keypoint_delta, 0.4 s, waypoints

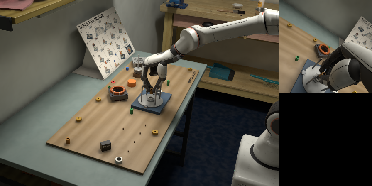R 86 671 1203, -5 100 -2, -88 -3 47, 5, tips 22 54 177, 33 80 178, 9 79 178, -14 60 80, -31 59 73. Base. Camera 766, 2 50 86, 100 -4 0

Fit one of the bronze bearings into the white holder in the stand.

R493506503510499496518501492t499510497i499495499m500495498r499500500l501499500 B500500500
